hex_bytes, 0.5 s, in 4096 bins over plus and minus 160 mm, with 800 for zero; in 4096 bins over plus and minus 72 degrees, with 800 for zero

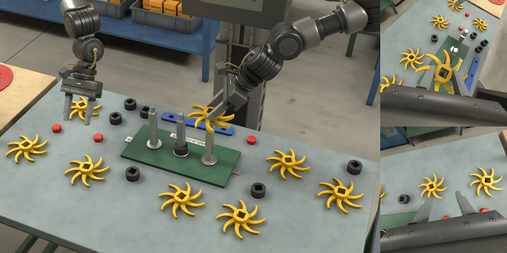R -327 946 1134, -18 82 -54, -95 0 32, 57. L 68 871 1086, -62 79 4, 6 0 100, 41. Base. Camera 1932, 1 65 76, 100 -1 0

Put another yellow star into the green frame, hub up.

84ED52A437E28358217B1800800800800800800B85800800800
